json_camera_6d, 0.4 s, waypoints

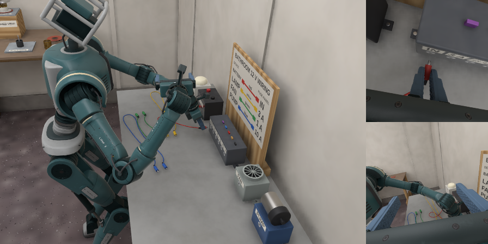R -33 -165 1227, -10 -49 86, 99 -7 7, 110. L 93 20 1599, 40 72 57, 22 53 -82, 11. Base. Camera 957, 3 -83 -56
{"right": {"position": [-0.033, -0.165, 1.227], "rotation": [-0.026, -0.866, -0.500, 0.995, -0.072, 0.074], "gripper": 0.110}, "left": {"position": [0.093, 0.020, 1.599], "rotation": [0.892, -0.450, -0.050, 0.220, 0.526, -0.821], "gripper": 0.011}, "base": [0.000, 0.000, 0.000]}

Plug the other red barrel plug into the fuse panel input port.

{"right": {"position": [-0.033, -0.165, 1.227], "rotation": [-0.026, -0.866, -0.500, 0.995, -0.072, 0.074], "gripper": 0.110}, "left": {"position": [0.101, 0.021, 1.602], "rotation": [0.892, -0.450, -0.050, 0.220, 0.526, -0.821], "gripper": 0.000}, "base": [0.000, 0.000, 0.000]}
